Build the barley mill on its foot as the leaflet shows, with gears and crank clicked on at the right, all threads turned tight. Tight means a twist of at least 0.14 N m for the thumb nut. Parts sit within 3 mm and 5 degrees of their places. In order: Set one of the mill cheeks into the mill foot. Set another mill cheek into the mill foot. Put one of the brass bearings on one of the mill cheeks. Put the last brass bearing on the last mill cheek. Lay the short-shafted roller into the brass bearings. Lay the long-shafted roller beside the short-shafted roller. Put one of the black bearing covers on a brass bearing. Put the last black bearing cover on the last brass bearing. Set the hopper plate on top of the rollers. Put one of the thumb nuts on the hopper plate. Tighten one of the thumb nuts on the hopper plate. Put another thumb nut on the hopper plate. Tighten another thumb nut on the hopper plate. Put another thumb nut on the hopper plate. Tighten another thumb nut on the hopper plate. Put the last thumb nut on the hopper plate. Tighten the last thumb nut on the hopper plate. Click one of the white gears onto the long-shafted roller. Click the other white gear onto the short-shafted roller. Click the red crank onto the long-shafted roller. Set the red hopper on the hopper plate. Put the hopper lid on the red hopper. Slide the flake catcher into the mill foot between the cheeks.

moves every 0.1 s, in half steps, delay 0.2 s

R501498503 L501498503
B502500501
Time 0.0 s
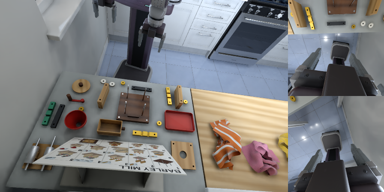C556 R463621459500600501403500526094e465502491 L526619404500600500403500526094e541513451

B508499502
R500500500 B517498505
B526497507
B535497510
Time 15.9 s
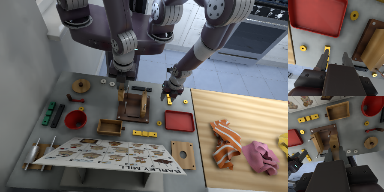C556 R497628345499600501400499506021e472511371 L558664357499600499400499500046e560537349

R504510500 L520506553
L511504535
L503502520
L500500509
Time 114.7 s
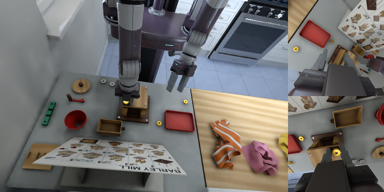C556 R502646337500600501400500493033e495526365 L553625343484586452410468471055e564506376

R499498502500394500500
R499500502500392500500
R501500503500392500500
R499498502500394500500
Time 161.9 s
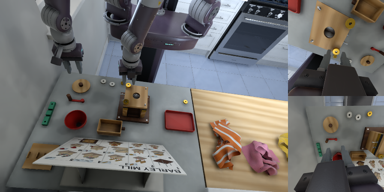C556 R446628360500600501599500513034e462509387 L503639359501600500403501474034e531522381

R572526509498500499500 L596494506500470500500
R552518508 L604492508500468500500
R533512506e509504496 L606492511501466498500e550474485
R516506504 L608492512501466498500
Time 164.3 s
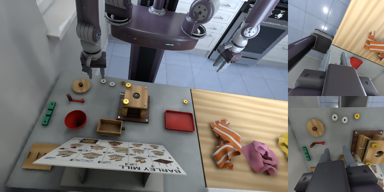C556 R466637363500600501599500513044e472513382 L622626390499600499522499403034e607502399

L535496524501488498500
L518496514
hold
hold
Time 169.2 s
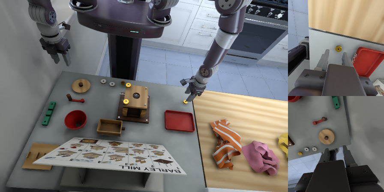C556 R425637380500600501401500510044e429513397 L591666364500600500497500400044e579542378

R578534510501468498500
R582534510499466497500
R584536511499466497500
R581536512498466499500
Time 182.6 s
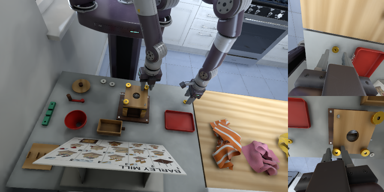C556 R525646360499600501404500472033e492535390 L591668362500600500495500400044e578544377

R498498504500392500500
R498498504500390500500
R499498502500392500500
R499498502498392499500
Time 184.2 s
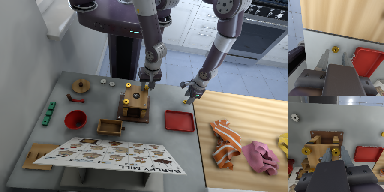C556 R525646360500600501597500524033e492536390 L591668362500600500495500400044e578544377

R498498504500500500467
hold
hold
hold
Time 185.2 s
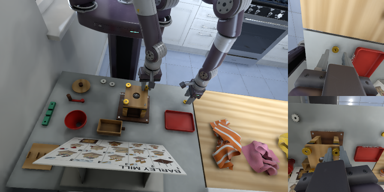C556 R525646360500600501600500508025e492536390 L591668362500600500495500400044e578544377

R499498502500608500500
R499498502500608500500
R499498502500608500500
R499498502500608500500
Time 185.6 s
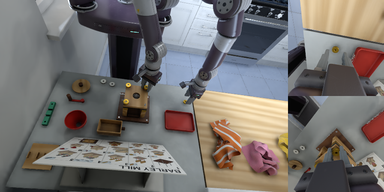C556 R525646360500600501576501435025e492536390 L591668362500600500495500400044e578544377

R499498502500608500500
R499498502500608500500
R499498502500608500500
R499498502501608498500
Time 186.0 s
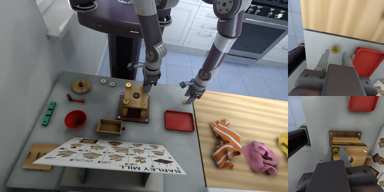C556 R525646360499600501508501400025e492536390 L591668362500600500495500400044e578544377

R499498502501608498500
R499498502500608500500
R499498502500608500500
R499498502501608498500
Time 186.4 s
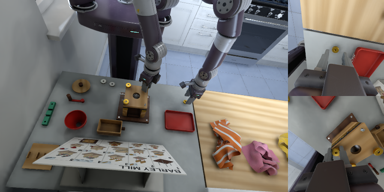C556 R525646360499600501435500424025e492536390 L591668362500600500495500400044e578544377

R499498502501608498500
R499498502500606500500
R499498502500608500500
R499498502499608497500
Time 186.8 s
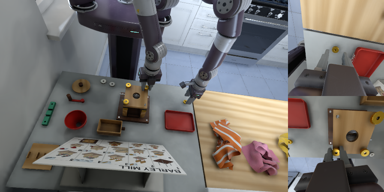C556 R525646360499600501400499492025e492536390 L591668362500600500495500400044e578544377

R501498503498608499500
R501498503500610500500
R501498503501608498500
R501498503499608497500
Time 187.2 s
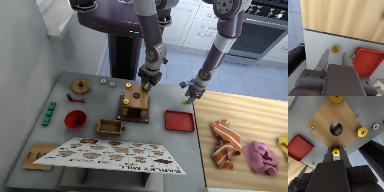C556 R525646360499600501424499565025e492536390 L591668362500600500495500400044e578544377

R501498503498608499500
R501498503500608500500
R501498503501606498500
R501498503498602499500
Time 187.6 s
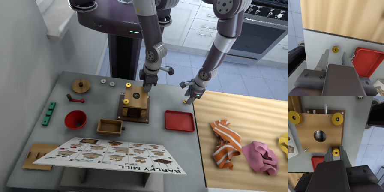C556 R525647360499600501492499600025e492536390 L591668362500600500495500400044e578544377

R499498502498566499500
hold
hold
hold
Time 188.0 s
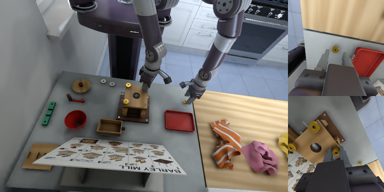C556 R525647360499600501548500588025e492536390 L591668362500600500495500400044e578544377

R501498503500500500510
R501498503500500500508
R499498502
hold
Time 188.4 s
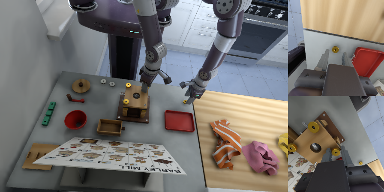C556 R525646360499600501548500588034e492536390 L591668362500600500495500400044e578544377

R497498501498476499500
R497498501498436499500
R498498504500404500500
R498498504500394500500
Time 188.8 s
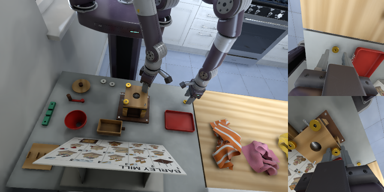C556 R525646360500600500537500593033e492536390 L591668362500600500495500400044e578544377

R499498502500392500500
R497498501500390500500
R497498501500390500500
R497498501500394500500
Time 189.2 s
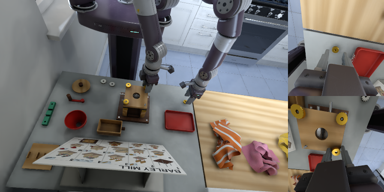C556 R525646360500600500462500592033e492536390 L591668362500600500495500400044e578544377

R499498502500394500500
R498498504500392500500
R498498504500392500500
R499498502500392500500
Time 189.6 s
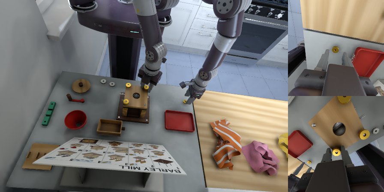C556 R525646360500600501408500539033e492536390 L591668362500600500495500400044e578544377

R497500501500392500500
R497500501500392500500
R499498502498392499500
R498498504498392499500
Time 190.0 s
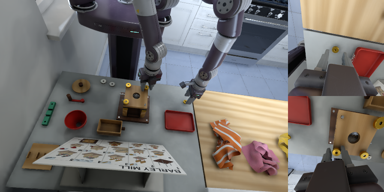C556 R525647360500600501407500462033e491536390 L591668362500600500495500400044e578544377

R498498504499390502500
R496498503499392502500
R497498501500392500500
R497498501500392500500
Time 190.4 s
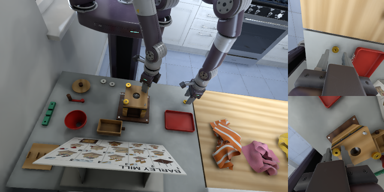C556 R525647360499600501461500408033e491536390 L591668362500600500495500400044e578544377

R499498502500392500500
R499498502498392499500
R499498502498392499500
R499498502500394500500
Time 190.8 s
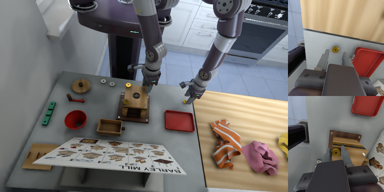C556 R525646360500600501538501408033e491536390 L591668362500600500495500400044e578544377

R499498502500394500500
R497498501500392500500
R496498503498392499500
R498498504498392499500
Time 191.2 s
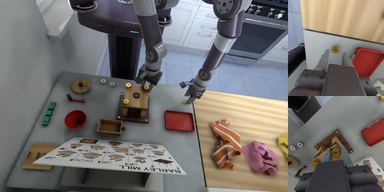C556 R525647360500600501592501461033e491537390 L591668362500600500495500400044e578544377

R499498502500416500500
R499498502500458500500
hold
hold
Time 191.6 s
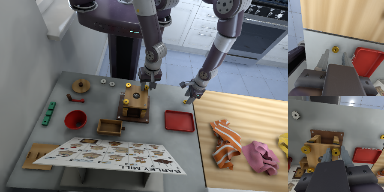C556 R525646360500600501597500526033e491536390 L591668362500600500495500400044e578544377

R497498501500500500467
hold
hold
hold
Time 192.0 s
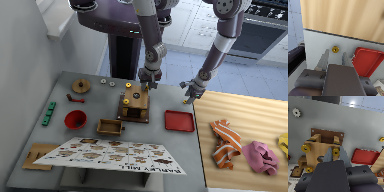C556 R525647360500600501596500528025e491536390 L591668362500600500495500400044e578544377

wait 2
R499498502500544500500
R499498502500588500500
R499498502500606500500
R499498502500608500500
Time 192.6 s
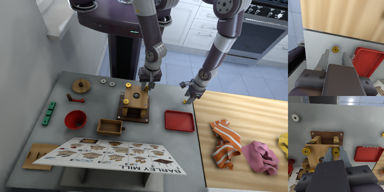C556 R525647360500600501600500508025e491537390 L591668362500600500495500400044e578544377

R499498502500608500500
R499498502500610500500
R499498502500608500500
R499498502500606500500
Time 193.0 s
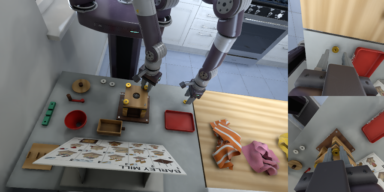C556 R525647360500600501576501435025e491537390 L591668362500600500495500400044e578544377

R499498502500608500500
R499498502500610500500
R499498502500608500500
R499498502500608500500
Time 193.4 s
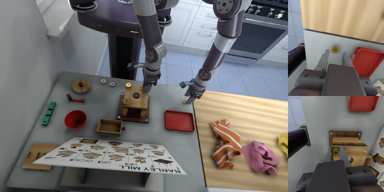C556 R525647360499600501507501400025e491537390 L591668362500600500495500400044e578544377

R499498502500608500500
R499498502500608500500
R499498502501606498500
R499498502501608498500
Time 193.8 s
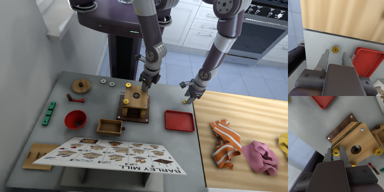C556 R525647360499600501435500424025e491537390 L591668362500600500495500400044e578544377

R499498502500608500500
R499498502500608500500
R499498502499606497500
R499498502498608499500
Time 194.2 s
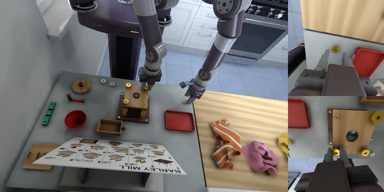C556 R525647360499600501400499492025e491537390 L591668362500600500495500400044e578544377

R499498502500608500500
R501498503501608498500
R501498503501608498500
R501498503500606500500
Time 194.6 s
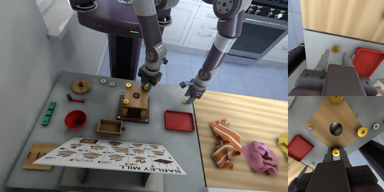C556 R525647360499600501424499565025e491537390 L591668362500600500495500400044e578544377

R499498502498608499500
R499498502498608499500
R499498502501608498500
R499498502499600497500
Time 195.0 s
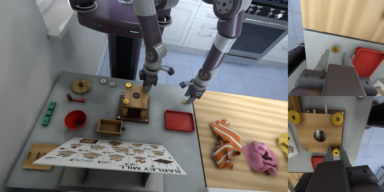C556 R525647360499600501493499600025e491537391 L591668362500600500495500400044e578544377

R499498502498564499500
R499498502500526500500
hold
hold
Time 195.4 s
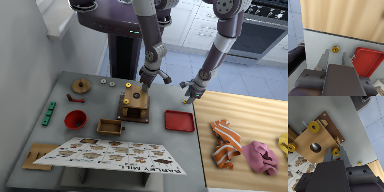C556 R525647360500600501548500588025e491537391 L591668362500600500495500400044e578544377

R499498502500500500510
R499498502500500500508
R499498502
hold
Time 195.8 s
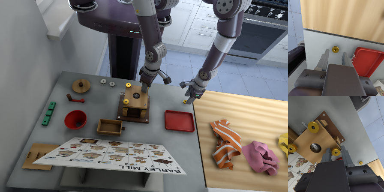C556 R525647360500600501549500587033e491537391 L591668362500600500495500400044e578544377

R499498502500492500500
R498498504500456500500
R498498504500416500500
R497498501498398499500
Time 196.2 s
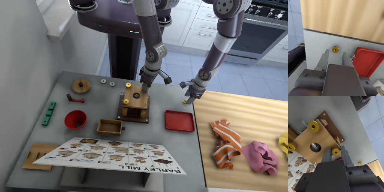C556 R525647360500600501543499590033e491537390 L591668362500600500495500400044e578544377

R497498501498392499500
R497498501500392500500
R498498504500392500500
R498498504500392500500
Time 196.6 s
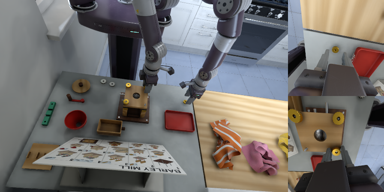C556 R525647360500600500471500596033e491537391 L591668362500600500495500400044e578544377

R498498504500392500500
R497500501500394500500
R497500501500392500500
R497498501500392500500
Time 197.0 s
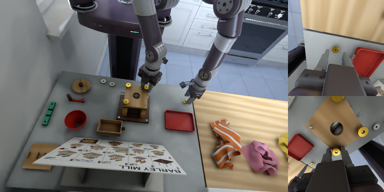C556 R525647360500600501412500548033e491537391 L591668362500600500495500400044e578544377

R499498502500390500500
R499498502498392499500
R498498504497392501500
R496498503499392502500
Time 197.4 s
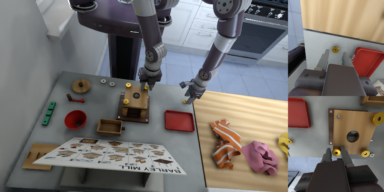C556 R525647360500600501404500471033e491537390 L591668362500600500495500400044e578544377

R499498502500392500500
R499498502500392500500
R497498501500394500500
R496498503500394500500
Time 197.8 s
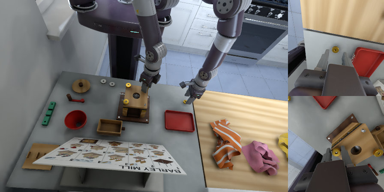C556 R525647360500600501453501412033e491537391 L591668362500600500495500400044e578544377

R498498504500394500500
R499498502498392499500
R499498502498392499500
R497498501500394500500
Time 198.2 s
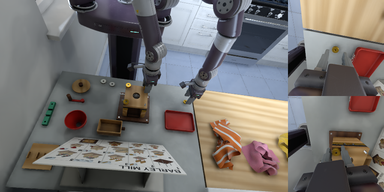C556 R525647360500600501529501404033e491537391 L591668362500600500495500400044e578544377

R497498501499392502500
R499498502498392499500
R498498504498392499500
R498498504500392500500
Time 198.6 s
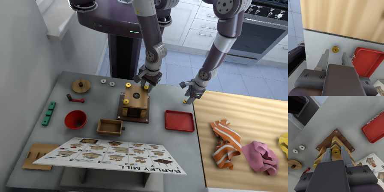C556 R525647360499600501588501452033e491537391 L591668362500600500495500400044e578544377

R499498502500398500500
R499498502500436500500
hold
hold
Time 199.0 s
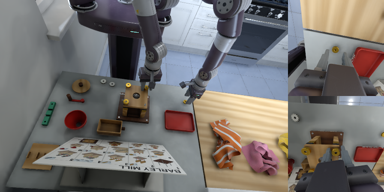C556 R525647360500600501597500524033e491537391 L591668362500600500495500400044e578544377

R497498501500500500467
hold
hold
hold
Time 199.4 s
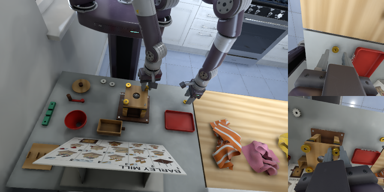C556 R525647360499600501596500528025e491537391 L590668362500600500495500400044e578544377

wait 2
R499498502498546499500
R499498502498590499500
R499498502500610500500
R499498502501610498500
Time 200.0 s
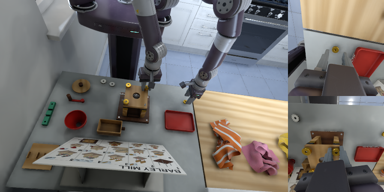C556 R525647360499600501600501506025e491537391 L591668362500600500495500400044e578544377

R499498502498612499500
R499498502500612500500
R499498502501612498500
R499498502501610498500
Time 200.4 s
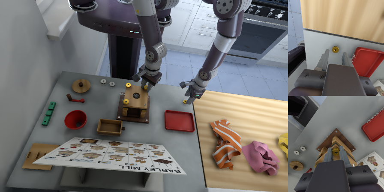C556 R525647360499600500573501432025e491537391 L591668362500600500495500400044e578544377

R499498502500612500500
R499498502500612500500
R499498502500612500500
R499498502500612500500
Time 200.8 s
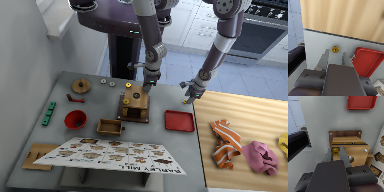C556 R525647360499600501502501400025e491537391 L591668362500600500495500400044e578544377

R499498502498610499500
R499498502500612500500
R499498502500612500500
R499498502498610499500
